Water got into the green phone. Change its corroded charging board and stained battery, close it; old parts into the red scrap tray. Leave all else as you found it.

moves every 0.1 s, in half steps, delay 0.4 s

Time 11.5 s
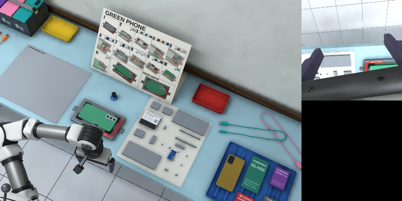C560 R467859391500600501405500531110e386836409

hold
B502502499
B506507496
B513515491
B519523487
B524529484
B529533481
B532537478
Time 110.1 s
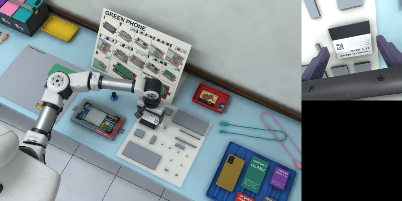C560 R519900462500600500412500547085e428848468

hold
R498500500500500500496
R498504502
R496508501
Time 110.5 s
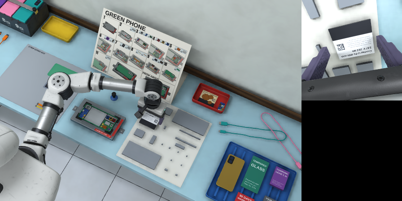C560 R519900462500600500412500547085e428848468

R496510501
R498510502
R500510500
R502510500
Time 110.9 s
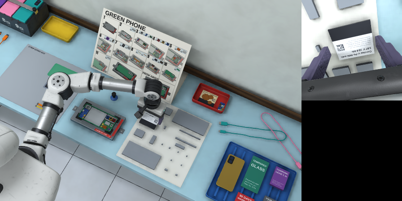C560 R518901462500600500412500547081e428849468

R502508500
R500506500
hold
hold
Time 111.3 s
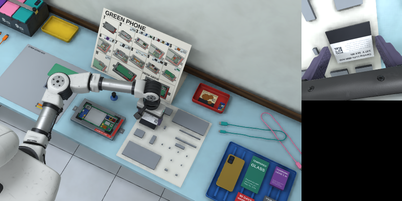C560 R518903462500600500412500547081e427850469

R500500500500500500495
hold
hold
R500500500500500500495
hold
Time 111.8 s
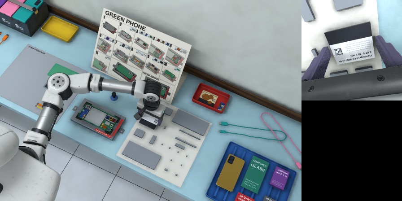C560 R518904462500600500412500547081e427850469

hold
hold
R500500500500500500495
hold
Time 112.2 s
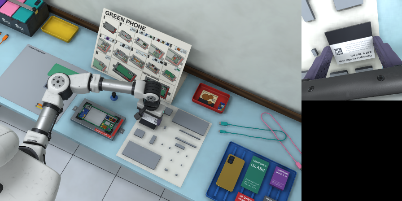C560 R518904462500600500412500547074e427850469

hold
R500492500
R500480500
R490470499
R476468501
R447472503
R421480505
R404488505
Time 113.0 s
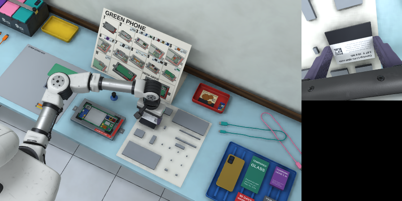C560 R517901462500600500412500547074e427848469

R398492504
R396496503
R394498505
R394500505
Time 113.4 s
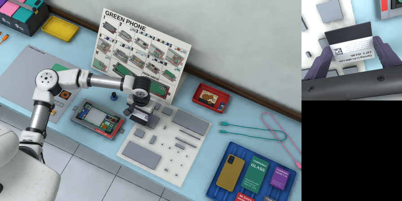C560 R499896463500600500412500547074e412846471

R396502503
R400506504
R409510503500500500500
R431516502
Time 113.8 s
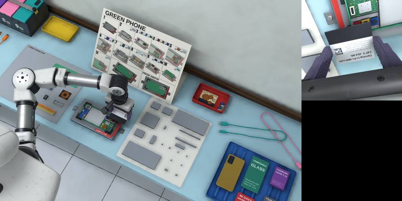C560 R477896464500600500412500547074e389846470

R457518502
R482514501
R494510499
R500504500
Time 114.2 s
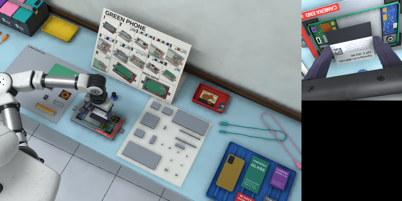C560 R461898465500600500412500547074e370848465

hold
hold
hold
R500500498500498500500
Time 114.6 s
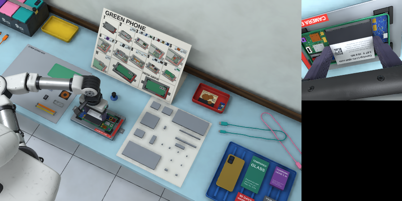C560 R459900465500600500412500547074e368850464

R499502496
R498504498
R500506500
R500506500
R500506500
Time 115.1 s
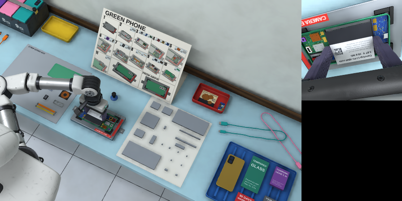C560 R459900464500600500411500546074e368850464

R500504500
R500504500
hold
hold
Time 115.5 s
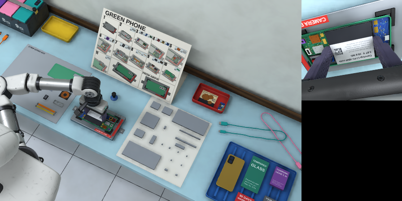C560 R459902464500600500411500546074e368850464

R500500500500500500514
R500500500500500500505
hold
hold
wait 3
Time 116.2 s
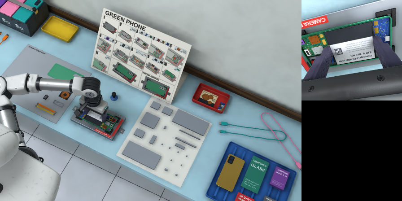C560 R459902464500600500411500546074e368850464

R500496500
R500492500
R500490500
R498494500
hold
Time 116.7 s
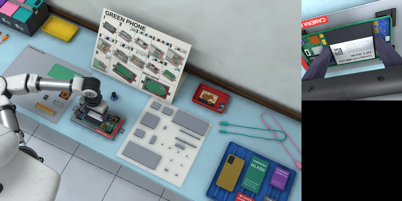C560 R459901464500600500411500546079e368850464

hold
R500500500498500500471
hold
hold
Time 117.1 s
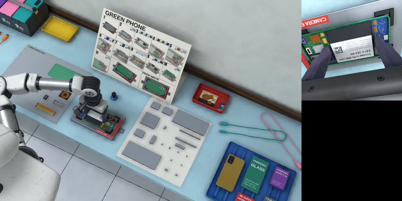C560 R458900464500600500411500546079e368850464

hold
hold
hold
hold
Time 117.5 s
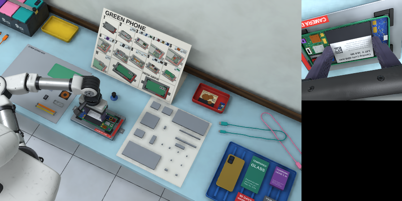C560 R458900464500600499411500546056e368850464

R502504500
R502510500
R500512500
R498508500
R498506500
hold
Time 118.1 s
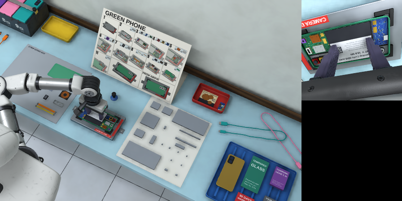C560 R459901464500600499411500546050e368850464

R500504500500500500500
hold
R500502500
R500492500
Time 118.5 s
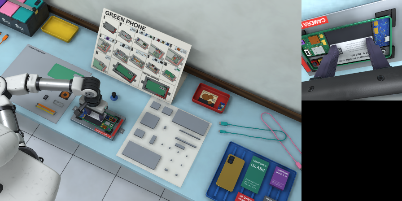C560 R459902464500600500411500546050e368851464

R498480502500498500500
R485472506500490500500
R468474514500480500500
R442482526500460500500
R420490535500440500482
R407494541500430500500
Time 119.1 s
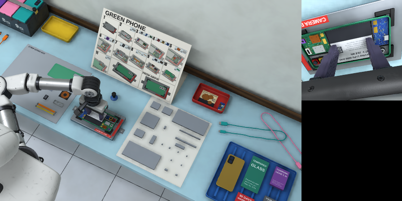C560 R458899465500600500411500545050e367849464

R403496543500430500500
R401500544500430500500
R399502544500428500500
R399504544500428500500
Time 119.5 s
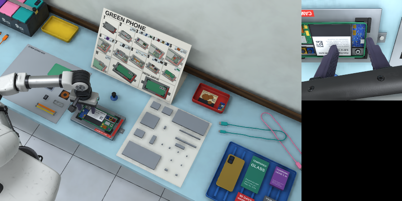C560 R444896471500600500401500513050e353847455

R401504544500430502500
R405510543500430502500
R414516538500432500500
R438522527500440500500
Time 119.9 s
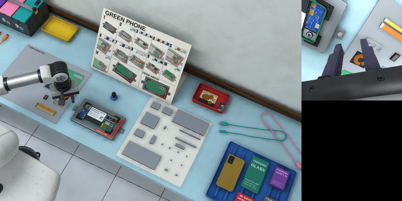C560 R423896480501600500408501460032e338847442

R463526517500452502500
R487522508500474502500
R495510503500492500500
R500504500
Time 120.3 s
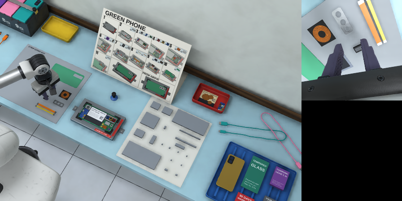C560 R404898489501600500439501421032e331847433

hold
hold
hold
R498510500500500500496
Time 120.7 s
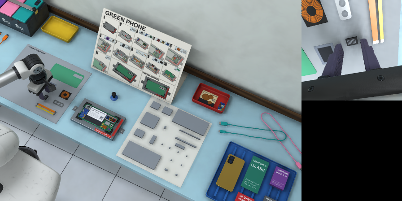C560 R401902490501600500453500412032e330848432

R498518500
R500518500
R500514500502500500506
R500510500
R500506500500500500500
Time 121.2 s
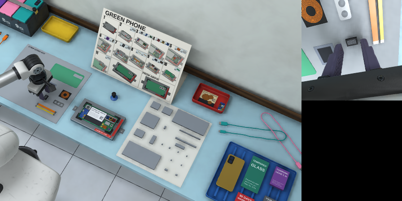C560 R400904490500600500453500412032e330849432

R500504500
hold
hold
R500500500500500500497
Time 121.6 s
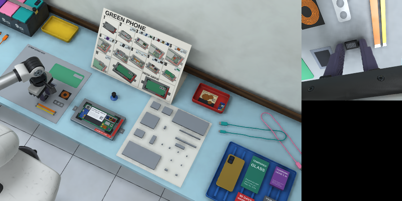C560 R401906490500600501453501412028e330850432

hold
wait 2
R500498500500500500497
R500498500500500500497
R500500500500500500497
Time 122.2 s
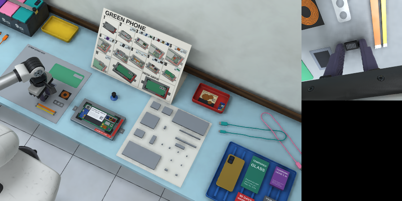C560 R400907490500600501453501412025e330850432

R500500500500500500497
hold
R500500500500500500497
R500500500500500500497
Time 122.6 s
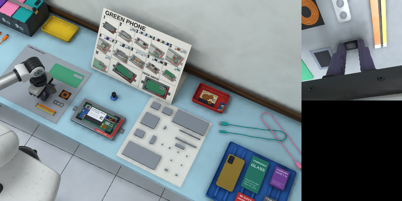C560 R400906490500600501453501412021e330850432

R500500500500500500497
R500500500500500500497
R500500500500500500497
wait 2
R500492500500500500497
R500480500
R507466497
R517460492
R547462480
R575472468
R594482461
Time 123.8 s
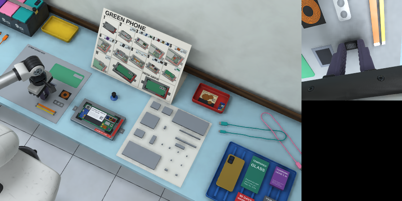C560 R401901490500600501453501412021e330848432

R601490458
R603496458498500500500
R603500458
R599504459
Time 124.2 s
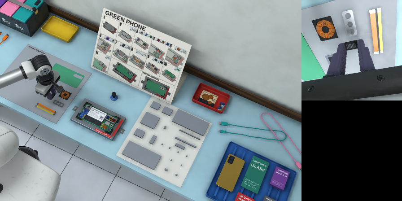C560 R415896484500600501453501412021e336843439

R590506462500500500500
R569512469
R545516480
R521514491
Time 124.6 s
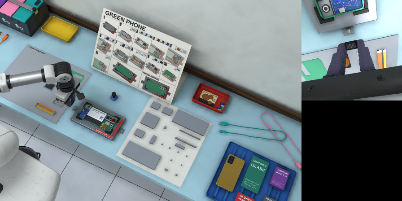C560 R439896474500600500453500412021e349839450

R506508499
R500504500
R500502500
hold
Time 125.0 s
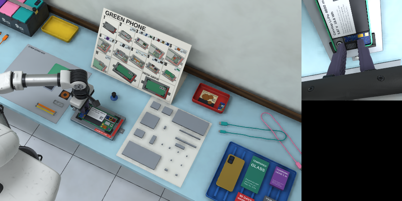C560 R448899470500600500453500412021e357839456

hold
R500504502
R500510502
R500514500
R500512500
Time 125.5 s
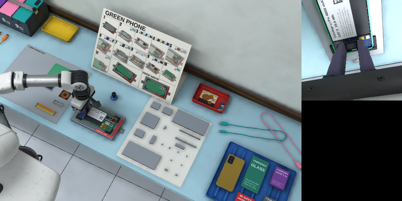C560 R448899470500600500453500412021e357839456

R500508500
R500506500
hold
R500504500500500500515
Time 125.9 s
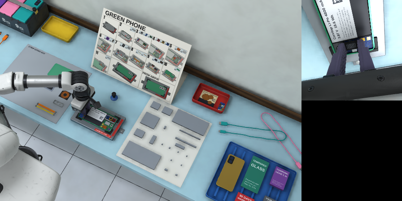C560 R448902471500600500453500412021e357840457

R500504500500500500506
hold
hold
R500504502500498502497
R498502498498500502500
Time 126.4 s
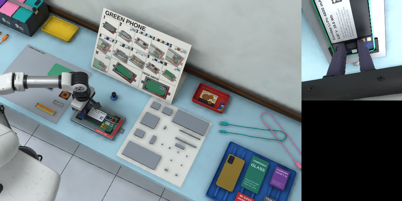C560 R448902471500600500453500412022e357841457

hold
R500496498
R500492500
R500492500500500500497
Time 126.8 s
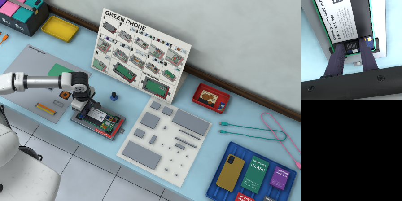C560 R448902471500600501454501411028e358840457

hold
hold
R500500500500500500497
hold
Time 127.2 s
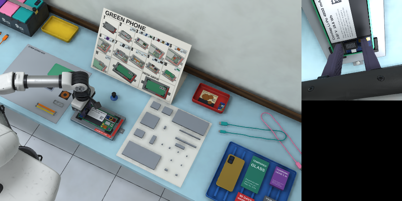C560 R448901471500600500453500412033e358840457

hold
R500492500
R498486502
R490480503500508500500
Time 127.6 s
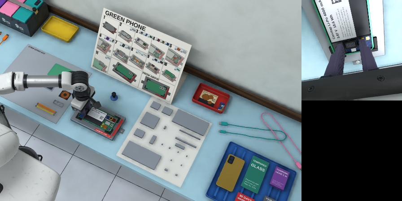C560 R448901471500600500453500412027e357840457

R480480501500520500500
R459486502500542500500
R441490506500560500540
R426494508500570500540
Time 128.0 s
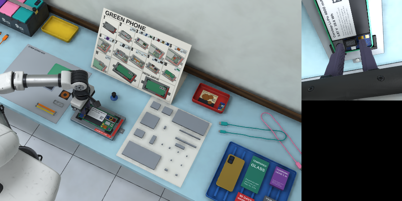C560 R446898471500600500450500414027e357839456

R420498507500572500540
R416500506500572500540
R414502506500572500540
R414504508500572500540
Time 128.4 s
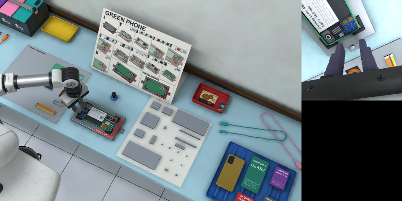C560 R433896472500600500418500443027e347843450

R416506508500572500540e450518440
R424512505500572502531e456502441
R437518505502570502500e465510451
R459524504502562500500e478522469
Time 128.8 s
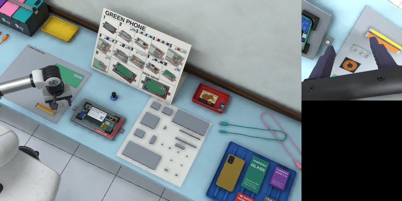C560 R417896473500600500401500486077e334851438

R480524501500548500500
R494516499500528502500
R498510500
R500504500500502500500
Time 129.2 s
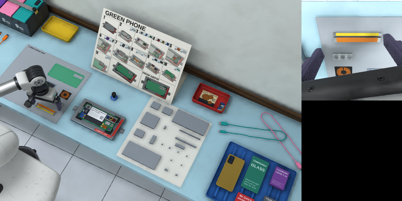C560 R404900475500600500407500536108e326854428

hold
hold
hold
R500510502500500500496
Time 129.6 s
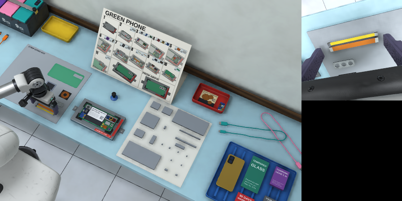C560 R403902475500600500412500547108e326856427

R499520504
R500520502
R500514500500500500506
R500508500
R500506500
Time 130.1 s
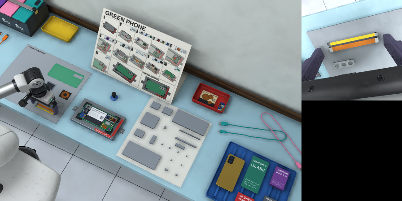C560 R403904475500600500412500547108e326857428

hold
hold
R500500500500500500495
hold
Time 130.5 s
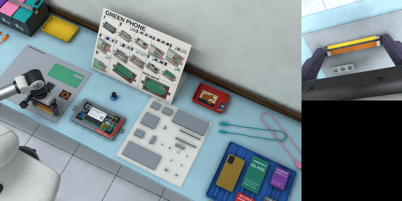C560 R403906475500600500412500547104e326858427

hold
R500500500500500500495
R500500500500500500495
hold
hold
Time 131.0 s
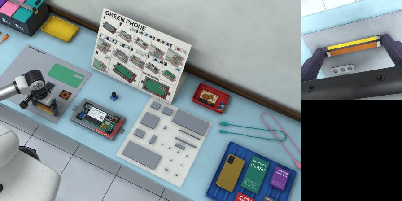C560 R403907475500600500412500547099e326858427

R500500500500500500495
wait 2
R500490500
R500480500
R506470499
R515464496
R540464490
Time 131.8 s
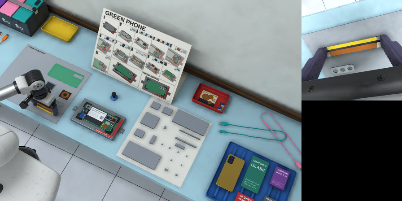C560 R403906475500600500412500547098e326858427

R567470481
R587482474
R593490473500498500500
R597494471
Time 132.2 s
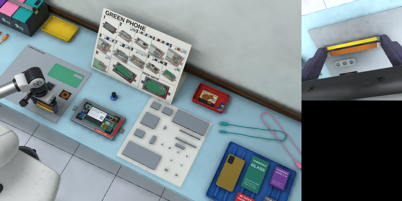C560 R405900474500600500412500547098e328853430

R597496471
R597500471
R597502473
R593506473
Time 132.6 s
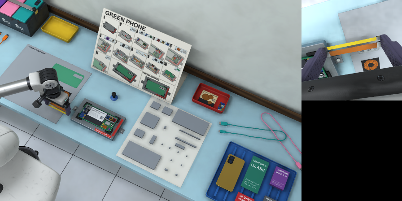C560 R426896468499600500412499547098e339848444

R584510476498500498500
R561514482
R538516489
R517514494
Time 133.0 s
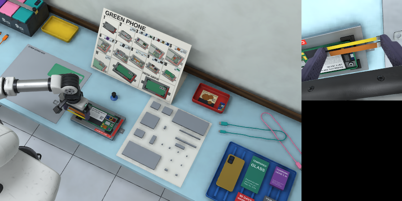C560 R447896462499600500412499547098e356844457

R506510499
hold
hold
hold
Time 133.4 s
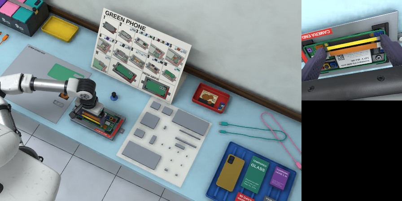C560 R456899459500600500411500547098e365845462

R500502500500500500490
R500506500
R500510500
R500510500
R500508500
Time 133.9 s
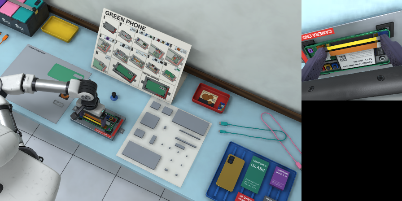C560 R456900459500600500412500547098e365845462

R500504500500500500514
R500502500500500500506
hold
hold
